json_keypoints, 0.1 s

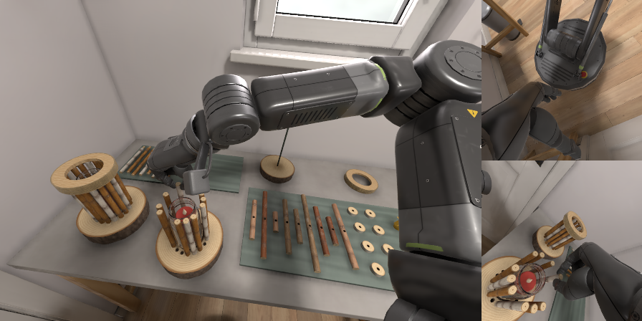R 432 -29 979, 17 -5 -98, 51 86 4, 0, tips 16 36 124, 16 57 125, 6 45 63, -10 43 56, -22 42 51. L 220 262 639, 16 45 -88, 38 79 48, 96, tips 15 12 123, 21 -106 124, 4 -106 125, -13 -107 122, -28 -104 102. Base. Head -24 32. Camera 158 -36 1270, 67 -35 -65, -40 -91 7
{"right": {"points": [412.4, -23.4, 1097.6, 427.0, -38.1, 978.9, 437.4, -20.5, 979.8], "thumb": [16.0, 35.5, 123.8], "index": [16.5, 57.3, 125.2], "middle": [6.4, 44.7, 62.8], "ring": [-9.9, 42.9, 55.7], "little": [-21.7, 41.6, 51.0]}, "left": {"points": [200.6, 208.0, 744.3, 241.8, 308.4, 667.0, 198.1, 216.5, 611.4], "thumb": [15.1, 12.0, 123.1], "index": [21.1, -105.7, 124.2], "middle": [4.0, -106.2, 125.3], "ring": [-12.5, -106.9, 121.5], "little": [-28.1, -104.4, 102.2]}, "base": [0.0, 0.0, 0.000], "head": [-0.423, 0.558]}

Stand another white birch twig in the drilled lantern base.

{"right": {"points": [412.6, -23.6, 1090.7, 427.3, -38.2, 972.1, 437.6, -20.8, 972.9], "thumb": [16.8, 45.8, 120.9], "index": [18.0, 46.6, 121.4], "middle": [6.3, 44.9, 63.3], "ring": [-10.3, 42.4, 55.8], "little": [-21.3, 41.6, 51.0]}, "left": {"points": [200.8, 208.1, 744.2, 241.9, 308.6, 666.9, 198.2, 216.6, 611.2]}, "base": [-0.1, 0.1, 0.000]}
